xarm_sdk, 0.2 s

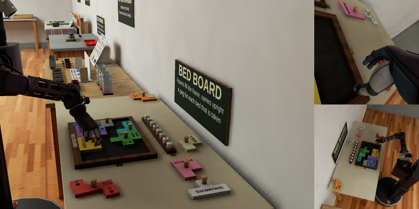R 493 -367 90, 0 1 -100, 76 -64 -1, 44, tips 13 11 104, 20 68 105, 5 68 105, -8 34 55, -18 33 50. Base. Camera 693 -1584 641, 4 95 -32, 100 -4 0
arm.set_servo_cartesian([493.2, -367.0, 90.5, -179.4, -0.5, 49.8])
arm.set_gripper_position(467)
arm.move_thumb(13.1, 10.8, 104.3)
arm.move_index(20.3, 67.8, 105.4)
arm.move_middle(5.4, 67.5, 105.1)
arm.move_ring(-8.1, 33.8, 55.3)
arm.move_little(-17.7, 33.0, 49.7)
base.move(0.0, 0.0, 0.0)

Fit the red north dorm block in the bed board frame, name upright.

arm.set_servo_cartesian([501.3, -430.2, 90.7, -179.8, -0.2, 45.6])
arm.set_gripper_position(468)
arm.move_thumb(13.1, 10.2, 104.5)
arm.move_index(20.4, 67.6, 105.4)
arm.move_middle(5.0, 67.1, 105.2)
arm.move_ring(-8.1, 33.8, 54.8)
arm.move_little(-17.5, 33.0, 49.7)
base.move(-0.1, 0.1, 0.0)
